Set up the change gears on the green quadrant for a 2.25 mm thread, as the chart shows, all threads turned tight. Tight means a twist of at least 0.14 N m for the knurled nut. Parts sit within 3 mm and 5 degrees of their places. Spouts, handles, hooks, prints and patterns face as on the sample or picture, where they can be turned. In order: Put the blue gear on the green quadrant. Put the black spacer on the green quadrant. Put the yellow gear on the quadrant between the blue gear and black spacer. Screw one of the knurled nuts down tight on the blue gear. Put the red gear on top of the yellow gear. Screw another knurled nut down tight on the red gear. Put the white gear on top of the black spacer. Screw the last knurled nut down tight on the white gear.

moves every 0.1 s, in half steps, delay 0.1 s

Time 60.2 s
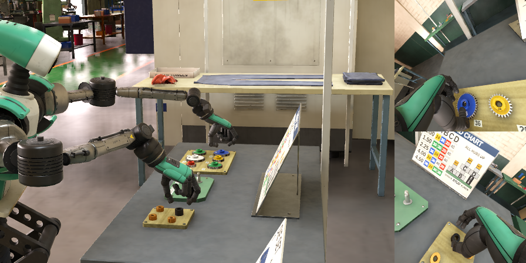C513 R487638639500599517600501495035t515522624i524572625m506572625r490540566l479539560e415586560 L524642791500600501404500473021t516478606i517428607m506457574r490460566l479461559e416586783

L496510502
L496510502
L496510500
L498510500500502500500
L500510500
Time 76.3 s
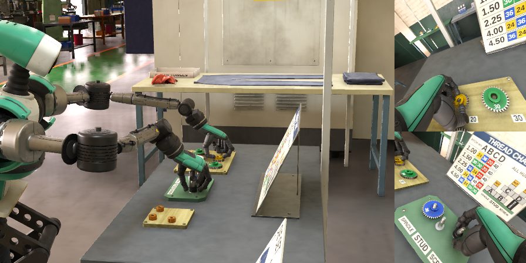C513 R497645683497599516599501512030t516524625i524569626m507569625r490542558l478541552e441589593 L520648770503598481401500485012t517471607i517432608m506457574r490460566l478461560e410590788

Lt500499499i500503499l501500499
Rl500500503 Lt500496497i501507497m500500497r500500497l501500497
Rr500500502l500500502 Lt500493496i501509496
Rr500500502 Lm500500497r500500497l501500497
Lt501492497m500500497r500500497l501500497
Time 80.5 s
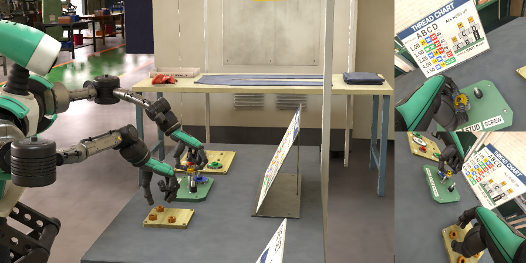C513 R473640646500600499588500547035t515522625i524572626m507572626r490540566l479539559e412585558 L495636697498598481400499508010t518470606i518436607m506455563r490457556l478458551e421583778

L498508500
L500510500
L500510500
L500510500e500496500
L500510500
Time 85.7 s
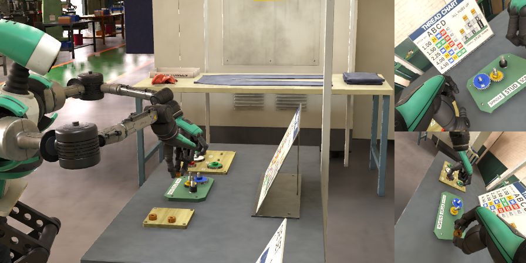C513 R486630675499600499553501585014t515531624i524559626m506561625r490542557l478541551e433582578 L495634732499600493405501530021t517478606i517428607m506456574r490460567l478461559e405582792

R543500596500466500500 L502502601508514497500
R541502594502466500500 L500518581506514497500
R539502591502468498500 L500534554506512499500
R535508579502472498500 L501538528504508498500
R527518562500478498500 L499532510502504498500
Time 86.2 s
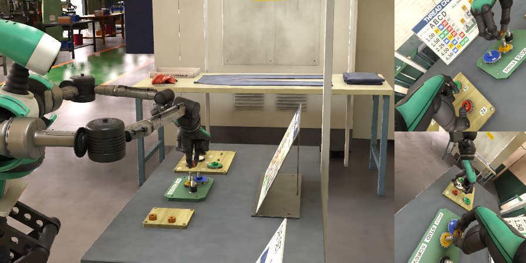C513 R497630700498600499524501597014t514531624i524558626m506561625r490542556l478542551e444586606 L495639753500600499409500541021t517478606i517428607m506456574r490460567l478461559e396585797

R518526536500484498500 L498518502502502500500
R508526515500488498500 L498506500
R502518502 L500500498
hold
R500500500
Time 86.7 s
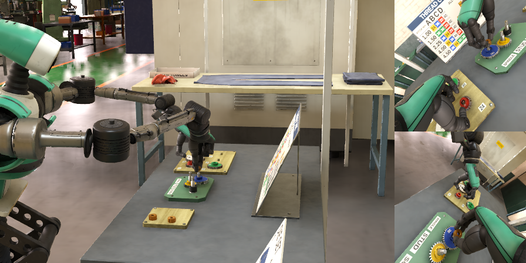C513 R500636707499600499513501599014t514531624i524558626m506561625r490542556l478542551e445590621 L495642754500600500409500543021t517478606i517428607m506456574r490460567l478461559e396586797

hold
hold
R502500498
R504502498
R504504500
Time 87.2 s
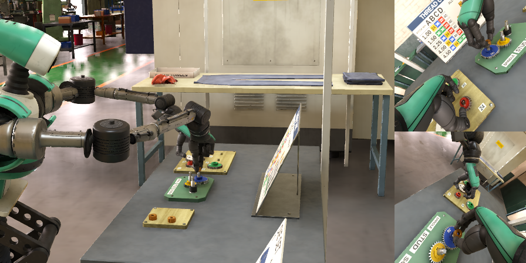C513 R501636707499600499513501599014t514531624i524558626m506561625r490542556l478542551e445590621 L495642754500600500409500542021t517478606i517428607m506456574r490460567l478461559e396586797

R502506500
R502506500e502498500
R500508500e502498500 Le500494500
R500508500e500502500
R500508498e500504500
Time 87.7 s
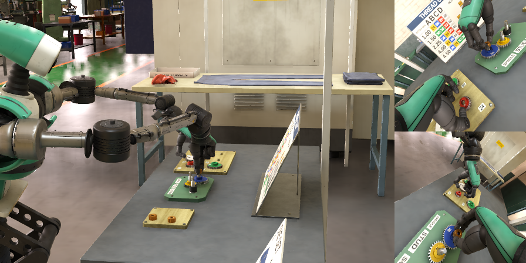C513 R501638707499600499513501599014t514531624i524558626m506561625r490542556l478542551e446590621 L495642754500600500409500542021t517478606i517428607m506456574r490460567l478461559e396586797

R498508500e500504500
R500506500
R500502500500528500500
R500502500500564500500
R500502500500580500500
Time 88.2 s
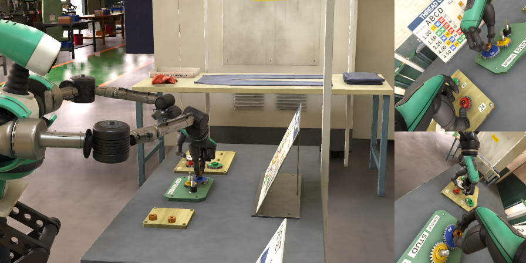C513 R501639707499600499528502596014t514531624i524558626m506560625r490542556l478542551e446590620 L495642754500600500409500542021t517478606i517428607m506456574r490460567l478461559e396585797

R498504498500584500500
R498504500500586500500e500482500
R498504500500594502500t503516495m500492496r500501499e501502522
R498504500500600502500
R498502500498572500500
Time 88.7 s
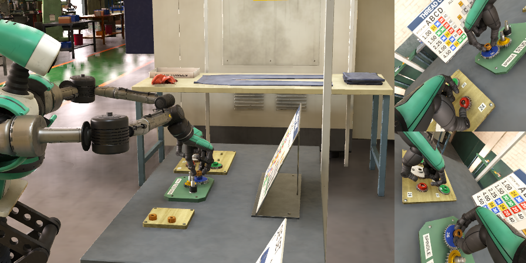C513 R501640707499600500589501545013t514531624i524558626m506561625r490543556l478542551e446585617 L495642754500600500409500542021t517478606i517428607m506456574r490460567l478461559e396585797

R498502500498530500500
hold
hold
R498500500t501510498i499494498m500495498
R502500500t500502500i500499500m500499500
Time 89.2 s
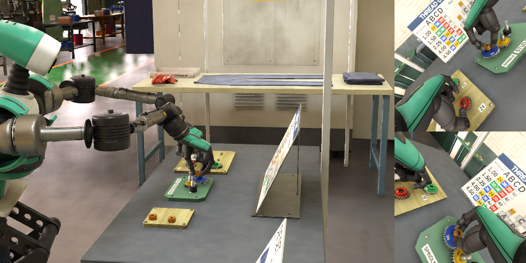C513 R501639707500600500597500524014t515531624i524559626m506561625r490543556l478542551e446584622 L495642754500600500409500542021t517478606i517428607m506456574r490460567l478461559e396585797

R508500501t500499500i500501500m500501500
R514500504498500500500t500499500i500502500m500502500
R517500510t500500499i500503500m500503500
R518500516t500501499i500503500m500503500
R518500516t501500499i500510500m500507500r500498502l500499502
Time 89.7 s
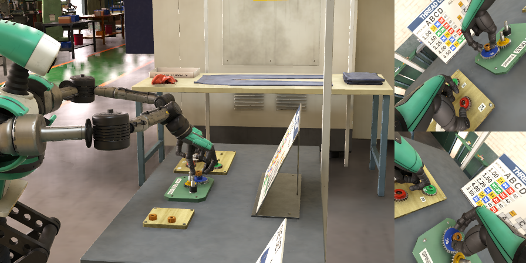C513 R503639708499600499597501524024t514522626i524560626m506563625r490543556l478542551e446584624 L495642754500600500409500542021t517478606i517428607m506456574r490460567l478461559e396585797

R521502513t501501498i500511499m500508500r500499504l500499503
R522502505r500497505l501498506
R521500496t498505498r500499506l501499504
R520498488t496506499
R516498482t494506499r500501503l500500502
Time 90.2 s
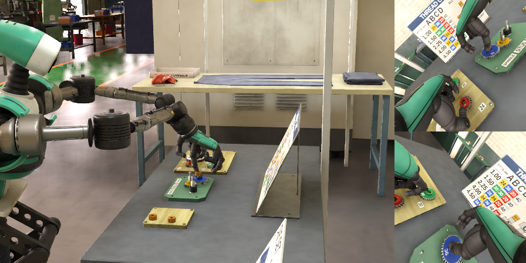C513 R508640711499600499597501524039t521517624i524572625m506571625r490540562l478540556e445585630 L495642754500600500409500542021t517478606i517428607m506456574r490460567l478461559e396585797

R511500475t491506499r500500502
R505500472t488504499r500500502l500500502
R500500470t486501500
R493500471t485498501r500500501
R487500476t480492501l501499501
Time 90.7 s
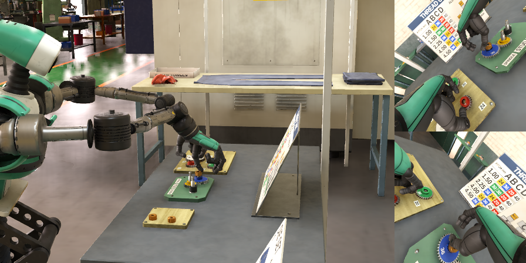C513 R509640708500600499597500523024t527533621i524572625m506571625r490540565l478540559e446585627 L495643755500600500409500542021t517478606i517428607m506456574r490460567l478461559e396585797

R479500489t479484502
R477502507500498502500t487480502
R484500516t495486501
R494500519t507498501
R500500518t511503501
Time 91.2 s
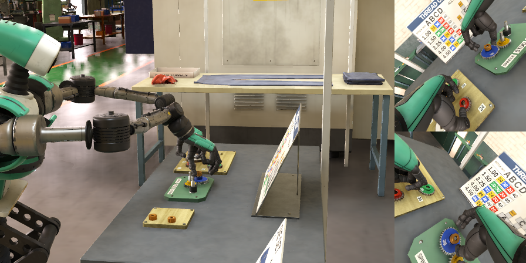C513 R505640707499600499597501523039t503518623i524572625m506572625r490540566l479539559e446585624 L495642754500600500410500543021t517478606i517428607m506456574r490460567l478461559e396585797

R506498515t510505501e498494520
R513498512t509508500
R519498506t506510500
R522500499t503512499
R520500488t499511499
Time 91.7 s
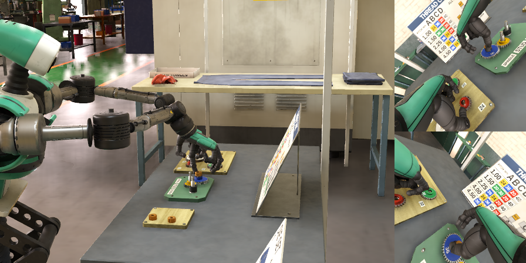C513 R507640711499600499597502524039t520518625i524572625m506572625r490540566l479539559e445585629 L495642754500600500409500542021t517478606i517428607m506456574r490460567l478461559e396585797

R514500482t496508499
R509500477t494503500
R501500476t492498500
R492500479t492494501
R484500484t493490502
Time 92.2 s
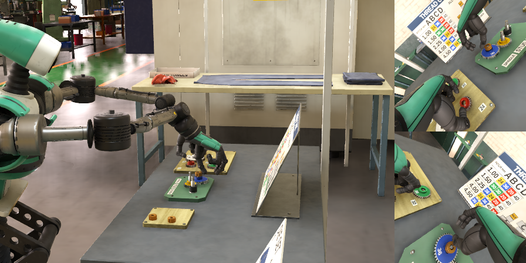C513 R510640708499600499597501523024t519533623i524572625m506572625r490540566l479539559e445585627 L495642754500600500409500542021t517478606i517428607m506456574r490460567l478461559e396585797

R481500494t495487502
R477502503t499486502
R481502510t502488501
R486500516t505492501
R492500519t506496501
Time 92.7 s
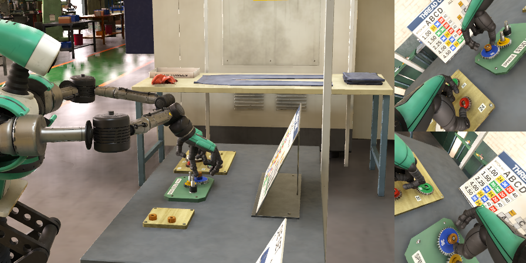C513 R506640706499600499597501523037t509520624i524572625m506572625r490540566l479539559e446585624 L495642754500600500409500543021t517478606i517428607m506456574r490460567l478461559e396585797

R500500520t506500501
R508500517t505503500
R515500512t503505500
R518500504t502507499
R519500496t500508499
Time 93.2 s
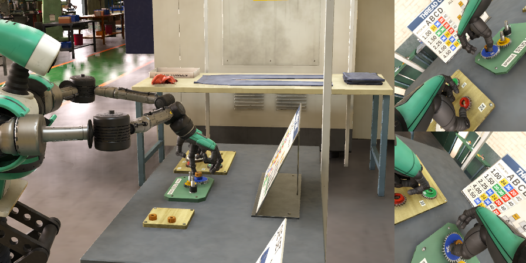C513 R507640711499600499597501524042t517514625i524572625m506572625r490540566l479539559e445586629 L495642754500600500409500542021t517478606i517428607m506456574r490460567l478461559e396585797

R518500488t498509499
R514500482t495508499e501494488
R509500475t493505499
R501500472t490502500
R493500473t487497501
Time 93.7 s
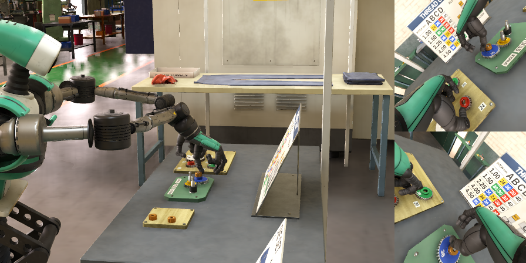C513 R510640709499600499597501523027t523530623i524572625m506572625r490540566l479539559e445585629 L495643754500600500409500542021t517478606i517428607m506456574r490460567l478461559e396585797

R484500482t489491501
R479500491t493488502
R477500503t497488501
R483500510t501490501
R488500515t504493501
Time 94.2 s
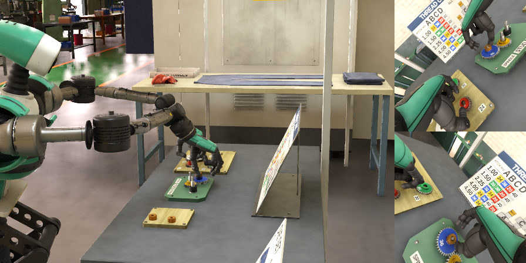C513 R506640706499600499597501523035t507522624i524572625m506572625r490540566l479539559e446585623 L495642754500600500409500543021t517478606i517428607m506456574r490460567l478461559e396585797

R494500517t506497501
R500500520t506500501
R508500517t506503500
R513500512t506505500
R509500505t504508500
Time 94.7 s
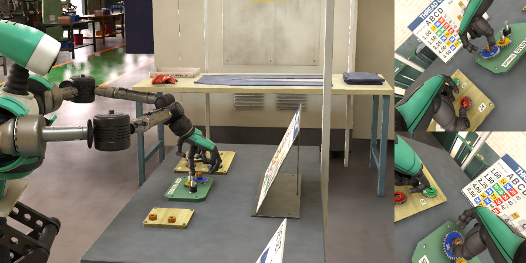C513 R506640711499600498597501524043t515513625i524572625m506572625r490540566l479539559e445586628 L495642754500600500409500542021t517478606i517428607m506456574r490460567l478461559e396585797

R506500501t502509500
Rt499509499
Rt498508499
Rt497508499
Rt496507499
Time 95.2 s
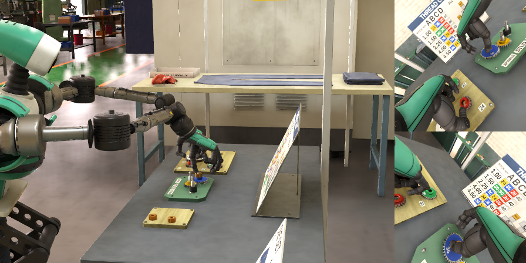C513 R507640711499600499597501523037t519520625i524572625m506572625r490540566l479539559e445586629 L495642754500600500409500542021t517478606i517428607m506456574r490460567l478461559e396585797

Rt495506499
Rt495505499
Rt494504499
hold
Rt493503499
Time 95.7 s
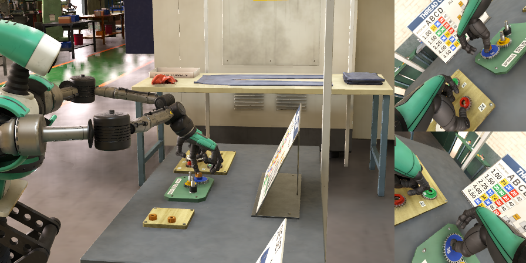C513 R506640712499600499597501523033t518523624i524572625m506572625r490540566l479539559e445586629 L495642754500600500409500542021t517478606i517428607m506456574r490460567l478461559e396585797

hold
Rt493502499
Rt493501499
Rt492500499
hold
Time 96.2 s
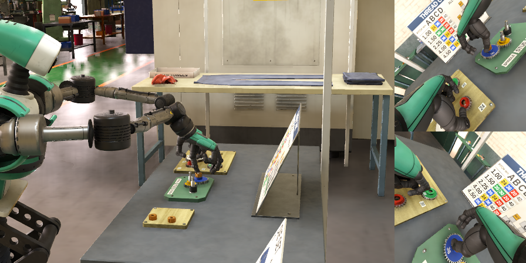C513 R506640712499600499597501523033t517524624i524572625m506572625r490540566l479539559e445586629 L495642754500600500409500542021t517478606i517428607m506456574r490460567l478461559e396585797

hold
R509500491500500498500t491499499
R518500488
R522500483500500498500
R521500476t490500499
R514500469t488502499
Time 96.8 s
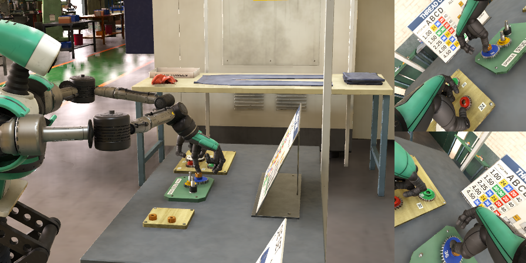C513 R509640711500600500597500523037t520520624i524572625m506572625r490540566l479539559e445586630 L495642754500600500409500542021t517478606i517428607m506456574r490460567l478461559e396585797

R508502467t485503499
R504502466t481503499e503492474
R498502466
R494502469t476500499
R491502473t474497499
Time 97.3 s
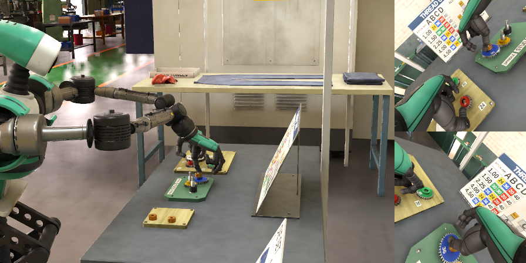C513 R508640709500600501597500523030t527527623i524572625m506572625r490540566l479539559e446585626 L495643755500600500409500542021t517478606i517428607m506456574r490460567l478461559e396585797

R490502479t472493499
R491502487t469490499
R495502493t467487498 L498496496
R500502496t468484498
R509502495t470483497
